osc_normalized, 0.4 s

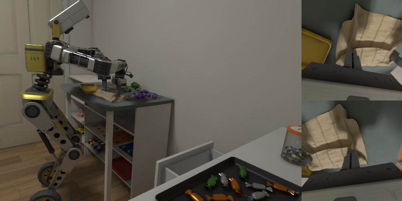R 431 -98 845, -5 13 -99, 41 -90 -14, 2. L 361 54 848, 6 -16 -98, 41 -90 17, 2. Base. Camera 191 -1490 1142, 32 92 -23, 95 -31 7

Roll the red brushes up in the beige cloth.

[0.087, -0.001, -0.046, 0.036, 0.017, -0.016, 0.91, 0.074, 0.045, -0.061, 0.013, -0.001, 0.001, 0.90, 0.000, 0.000, 0.000]
